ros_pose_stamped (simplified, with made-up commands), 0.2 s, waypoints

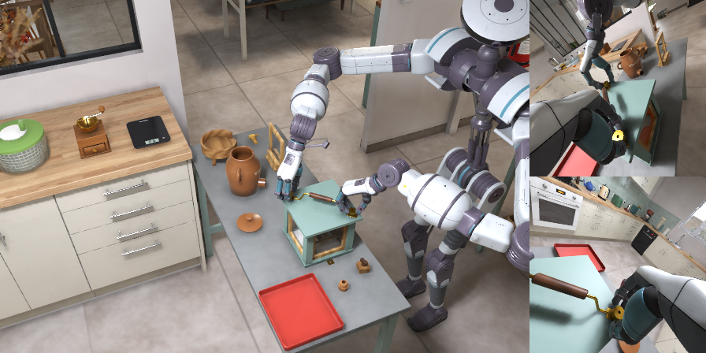R 735 -81 224, -2 1 -100, 84 54 -1, 34, tips 21 31 153, 34 85 155, 9 85 154. L 563 91 228, 0 0 -100, -75 67 1, 17, tips 22 -39 153, 34 -77 155, 9 -77 155. Base. Camera 1319 1166 1514, -27 -70 -66, -93 37 -1
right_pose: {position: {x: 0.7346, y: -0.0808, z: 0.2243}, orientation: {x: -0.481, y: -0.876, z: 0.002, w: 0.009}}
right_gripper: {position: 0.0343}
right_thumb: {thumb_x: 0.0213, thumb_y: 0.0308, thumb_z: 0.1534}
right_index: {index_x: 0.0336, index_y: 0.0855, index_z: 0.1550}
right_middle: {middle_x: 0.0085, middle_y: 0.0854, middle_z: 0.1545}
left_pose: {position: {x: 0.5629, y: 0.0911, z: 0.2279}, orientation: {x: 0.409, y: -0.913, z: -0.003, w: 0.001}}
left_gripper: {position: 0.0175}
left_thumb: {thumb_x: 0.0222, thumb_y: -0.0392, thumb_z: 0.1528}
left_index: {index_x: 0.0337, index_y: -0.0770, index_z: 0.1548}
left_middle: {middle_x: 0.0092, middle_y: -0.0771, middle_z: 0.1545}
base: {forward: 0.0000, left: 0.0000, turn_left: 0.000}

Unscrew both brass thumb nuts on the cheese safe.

right_pose: {position: {x: 0.7363, y: -0.0791, z: 0.2253}, orientation: {x: -0.630, y: -0.777, z: -0.001, w: 0.003}}
right_gripper: {position: 0.0230}
right_thumb: {thumb_x: 0.0213, thumb_y: 0.0378, thumb_z: 0.1534}
right_index: {index_x: 0.0336, index_y: 0.0785, index_z: 0.1550}
right_middle: {middle_x: 0.0095, middle_y: 0.0794, middle_z: 0.1545}
left_pose: {position: {x: 0.5628, y: 0.0922, z: 0.2276}, orientation: {x: 0.565, y: -0.825, z: -0.003, w: -0.003}}
left_gripper: {position: 0.0028}
left_thumb: {thumb_x: 0.0232, thumb_y: -0.0592, thumb_z: 0.1459}
left_index: {index_x: 0.0314, index_y: -0.0656, index_z: 0.1513}
left_middle: {middle_x: 0.0085, middle_y: -0.0655, middle_z: 0.1499}
base: {forward: -0.0001, left: 0.0000, turn_left: 0.000}
